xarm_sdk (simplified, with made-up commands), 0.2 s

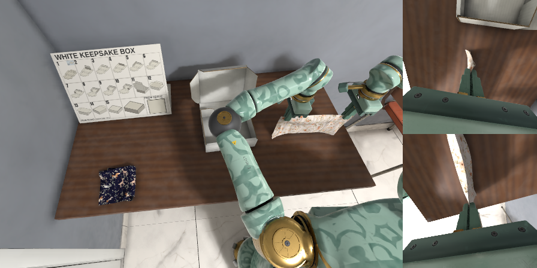R 554 -123 135, 0 0 -100, 100 2 0, 2. L 551 96 134, 0 1 -100, 100 1 0, 2. Base. Camera 121 408 764, 50 2 -87, -1 -100 -2
right.set_servo_cartesian([553.8, -122.5, 134.5, -179.8, 0.1, 90.9])
right.set_gripper_position(16)
left.set_servo_cartesian([551.0, 96.2, 134.2, 179.8, -0.3, 90.5])
left.set_gripper_position(19)
base.move(0.0, 0.0, 0.0)

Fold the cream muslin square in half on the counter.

right.set_servo_cartesian([572.7, -122.3, 139.4, -180.6, 0.3, 90.9])
right.set_gripper_position(0)
left.set_servo_cartesian([569.9, 96.8, 138.4, 179.1, -0.3, 90.6])
left.set_gripper_position(29)
